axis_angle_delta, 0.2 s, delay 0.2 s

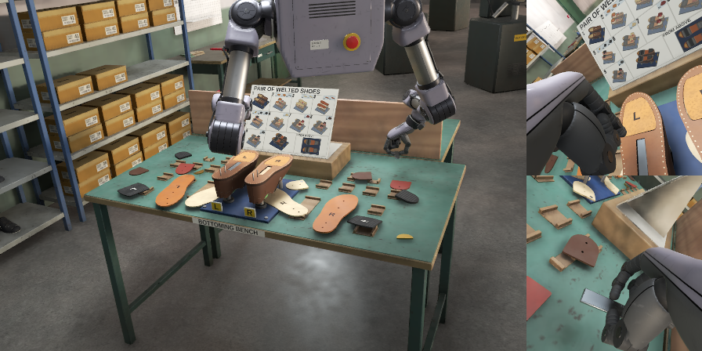R 395 -344 70, 0 -1 -100, 40 92 -1, 5, tips 16 31 108, 22 58 110, 5 45 65, -12 41 58, -27 39 53. L 306 289 220, 16 1 -99, -97 18 -16, 0, tips 21 -44 80, 20 -45 124, 5 -43 75, -11 -40 66, -27 -38 60. Base. Camera -1450 257 837, 92 -3 -40, -6 -100 -7

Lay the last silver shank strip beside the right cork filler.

right position: -0.9 3.0 8.2; rotation: -0.20 0.13 -0.97 10.5; gripper: 0.0; thumb: 0.0 0.4 -0.2; index: 0.0 -0.4 -0.2; middle: 0.0 -0.1 0.0; ring: 0.0 0.0 0.1; little: 0.0 0.0 0.0
left position: 0.0 0.0 0.0; thumb: 0.0 0.0 0.0; index: 0.0 -0.2 0.0; middle: 0.0 0.0 0.0; ring: 0.0 0.0 0.0; little: 0.0 0.0 0.0
base: 0.0 0.0 0.0
